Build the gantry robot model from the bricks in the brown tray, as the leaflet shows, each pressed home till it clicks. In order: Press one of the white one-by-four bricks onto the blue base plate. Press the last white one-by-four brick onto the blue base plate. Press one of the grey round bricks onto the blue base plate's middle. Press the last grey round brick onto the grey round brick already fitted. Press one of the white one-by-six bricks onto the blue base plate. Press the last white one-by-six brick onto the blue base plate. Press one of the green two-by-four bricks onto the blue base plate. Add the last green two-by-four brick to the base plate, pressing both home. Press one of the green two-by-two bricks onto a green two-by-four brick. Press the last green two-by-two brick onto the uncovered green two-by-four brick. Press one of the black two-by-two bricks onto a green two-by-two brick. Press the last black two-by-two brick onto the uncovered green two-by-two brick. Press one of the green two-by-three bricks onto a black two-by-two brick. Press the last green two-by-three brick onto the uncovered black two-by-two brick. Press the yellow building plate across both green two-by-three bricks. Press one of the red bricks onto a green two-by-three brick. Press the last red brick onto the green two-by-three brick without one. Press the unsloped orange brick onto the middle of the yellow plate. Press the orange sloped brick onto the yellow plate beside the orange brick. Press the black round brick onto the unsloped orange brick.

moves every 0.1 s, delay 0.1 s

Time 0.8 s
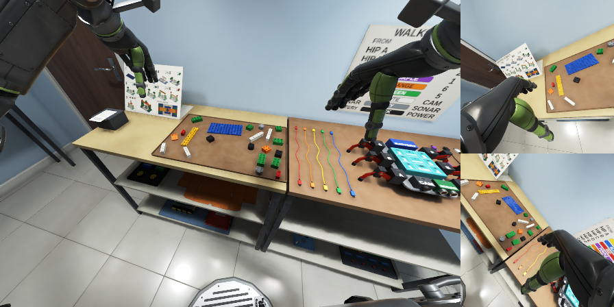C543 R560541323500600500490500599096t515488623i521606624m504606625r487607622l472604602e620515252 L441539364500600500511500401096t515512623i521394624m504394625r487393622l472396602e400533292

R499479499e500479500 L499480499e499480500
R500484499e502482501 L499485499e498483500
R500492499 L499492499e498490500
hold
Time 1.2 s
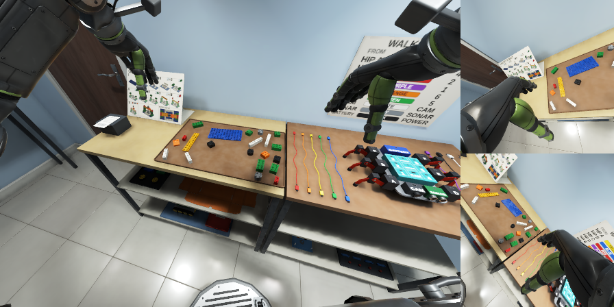C543 R561542323500600500490500599096t515488623i521606624m504606625r487607622l472604602e621516252 L441540364500600500511500401096t515512623i521394624m504394625r487393622l472396602e400533292

hold
hold
L500497498
R499498498
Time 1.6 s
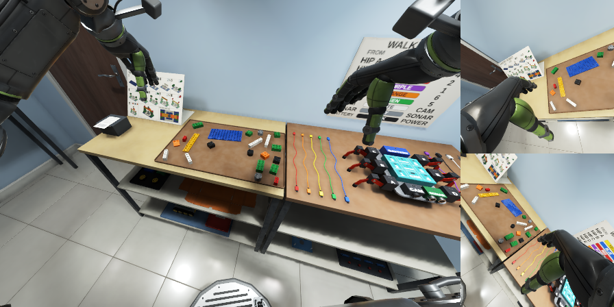C543 R561543323500600500490500599096t515488623i521606624m504606625r487607622l472604602e621515252 L441541364500600500511500401096t515512623i521394624m504394625r487393622l472396602e399533292

B505503498
B514508494
B524515488
B534521484
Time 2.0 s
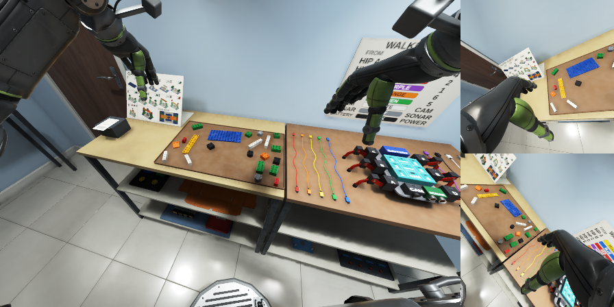C542 R560542323500600501490499599096t515488623i521606624m504606625r487607622l472604602e620515253 L441540365500600500511500401096t515512623i521394624m504394625r487393622l472396602e399533292

B543526480
B549529477
B553532474
B556533473
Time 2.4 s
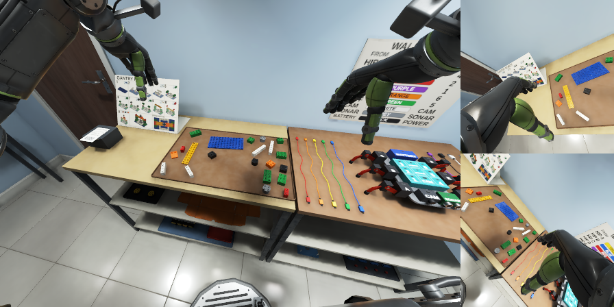C543 R560543323500600500490500599096t515488623i521606624m504606625r487607622l472604602e623515251 L441540364501600500511500401096t515512623i521394624m504394625r487393622l472396602e401533289

B556533473
B554532475
B551530476
B545526479
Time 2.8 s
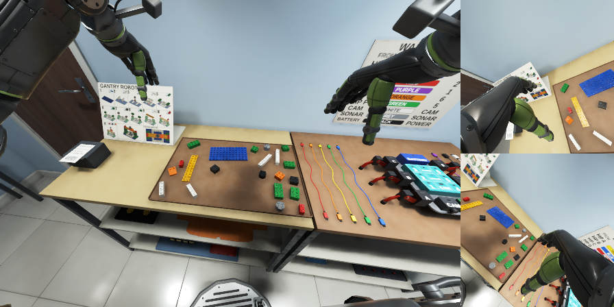C543 R561543323500600500490500599096t515488623i521606624m504606625r487607622l472604602e623515250 L441541364500600500511500401096t515512623i521394624m504394625r487393622l472396602e401533289

B537522482
B527517487
B517511491
hold
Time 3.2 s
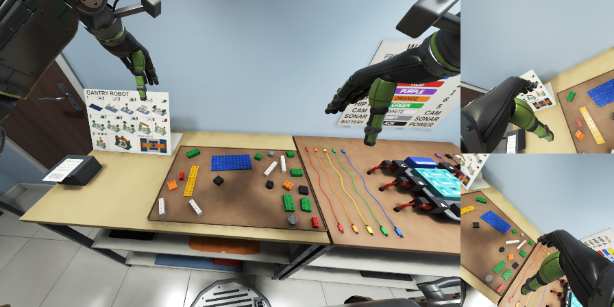C543 R561543322500600500490500599096t515488623i521606624m504606625r487607622l472604602e623516250 L441541363501600499511499401096t515512623i521394624m504394625r487393622l472396602e401532289

hold
hold
hold
hold
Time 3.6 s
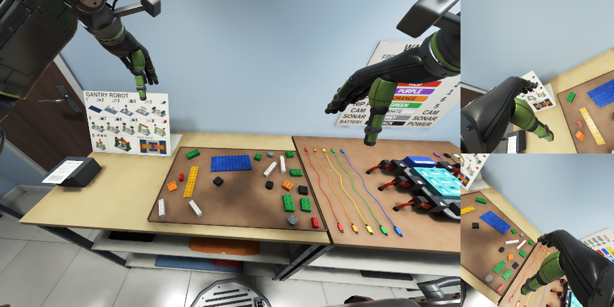C542 R560542322500600500490499599096t515488623i521606624m504606625r487607622l472604602e621516252 L441540364500600500511500401096t515512623i521394624m504394625r487393622l472396602e399532293

hold
R498499500
hold
hold
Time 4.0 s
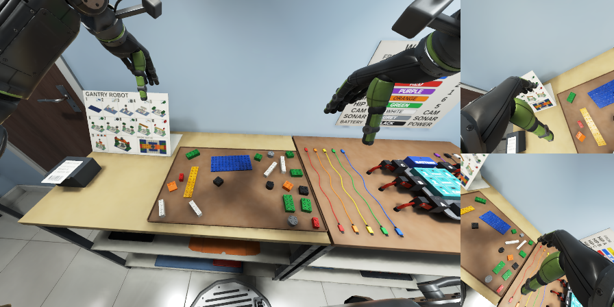C543 R561543323500600500490500599096t515488623i521606624m504606625r487607622l472604602e621515252 L441541364500600500511500401096t515512623i521394624m504394625r487393622l472396602e400533292

hold
hold
Li499500500m500507500r500502500
Li497500500m500533494r500520501l501508504
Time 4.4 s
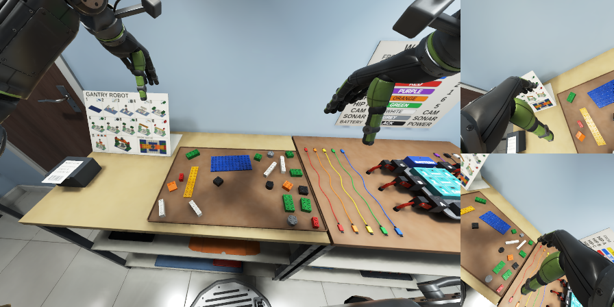C543 R560543323500600500490500599096t515488623i521606624m504606625r487607622l472604602e621515252 L441540364500600500511500401096t515512623i521394624m504394625r487393622l472396602e399533292

Li495500500m501555473r501551487l503537506
Li495500500m502551457r502562458l507561486
Lm502528461r502542447l506553460
Lr502515462l505527456
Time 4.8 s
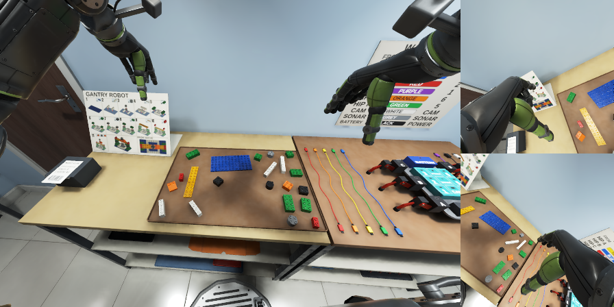C543 R560543323500600500490500599096t515488623i521606624m504606625r487607622l472604602e621515252 L441540364500600500511500401073t515512623i516395624m505453591r489455595l476448600e399533292

Lm500503492l501504474
Lm500500494l500500491
Lr500500498
Ri499500500m500496500 Lr500500498l500500498
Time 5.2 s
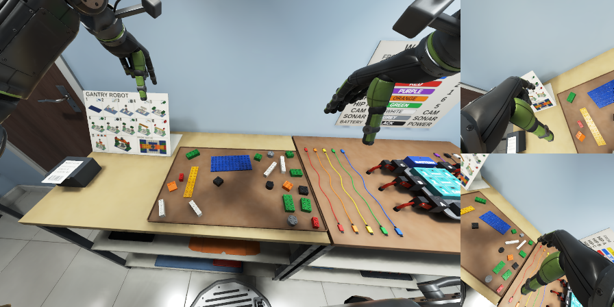C543 R560543323500600500490500599096t515488623i521606624m504606625r487607622l472604602e621515252 L441540364500600500511500401072t515512623i515395624m506457576r490460569l479462563e399533292

Ri497500500m500476497r500484501l500495502 Ll500500498
Ri496500500m501449480r500456492l502471507 Lr500500498
Ri495500500m502445456r502438465l506442491 Ll500500498
Rm502466457r503453448l507442463
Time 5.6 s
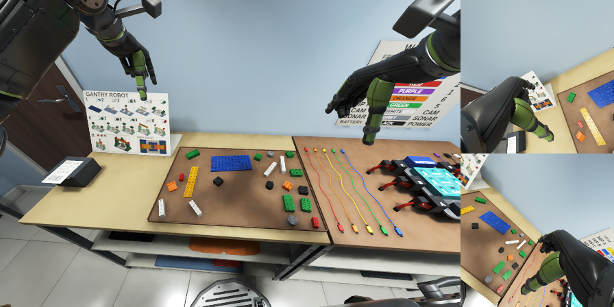C543 R560543323500600500490500599083t515488623i518605624m505566614r487574619l473585608e621515252 L441540364500600500511500401072t515512623i515395624m506456574r490460567l479462561e399533292

Rm501488474r502479458l505468455
Rm501497492l501493470
Rm500499495l500500490
Rr500500498l501500498
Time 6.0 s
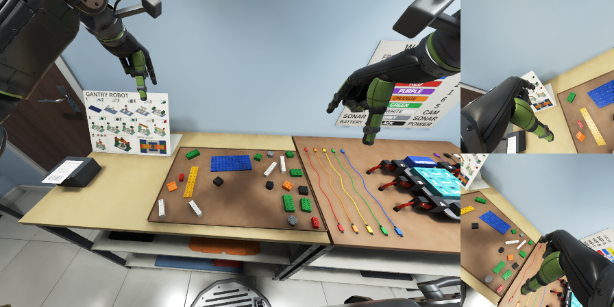C543 R560543323500600500490500599072t515488623i515605624m506543578r490540570l478539564e621515252 L441540364500600500511500401072t515512623i515395624m506456574r490460566l479461560e399533292

Rr500500498l501500498
R497499498499501502500m500500499r500500498
R494500498498502506500r500500498l500500498
R491500497498503511500l500500498
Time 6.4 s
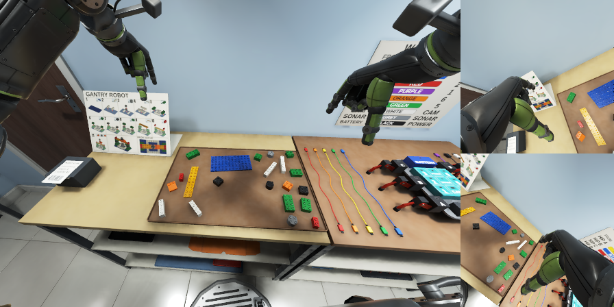C543 R560543323498600499491501600072t515488623i515605624m506544575r490540568l479539562e621515252 L441540364500600500511500401072t515512623i515395624m506456574r490460566l479461560e399533292

R488500496497504515500e504507498
R484499495495505519500r500501499e504507497
R481497494493507523500l500500499e505509497
R479494493491509527500e505511498
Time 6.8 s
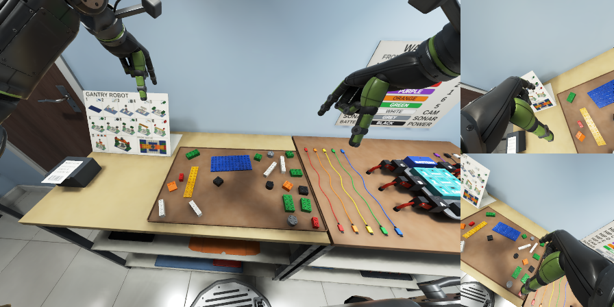C543 R553543321473596494497505600072t515488623i515605624m506544575r490540566l479539560e622518251 L441540364500600500511500401072t515512623i515395624m506456574r490460566l479461560e399533292

R477490493488510531500e506513498
R475486494485511535500e507515499
R476481495482512538500e508518499
R478474495479512541500e508520499
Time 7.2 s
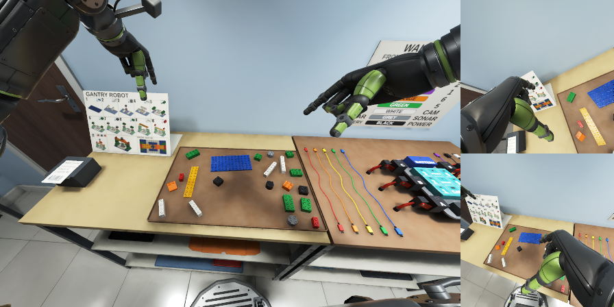C543 R541538319431571486505525597072t515488623i515605624m506544575r490540566l479539560e625524251 L441540364500600500511500401072t515512623i515395624m506456574r490460566l479461560e399533292

R481468497475513544500e507521500
R487464501471513546500e507523501
R493460505467512548500e506524503
R501458510462510550500e506526504
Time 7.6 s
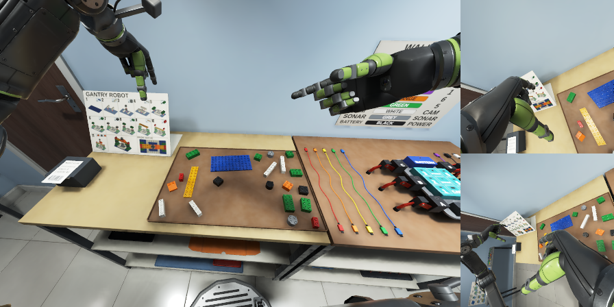C543 R533521319401506488494561579072t515488623i515605624m506544574r490540566l479539560e628532250 L441540364500600500511500401072t515512623i515395624m506456574r490460566l479461560e399533292

R509460515458508551500e505528506
R517464521454506551500e504528507
R524470526451502552500e503528508
R528480531448499553500e501528510
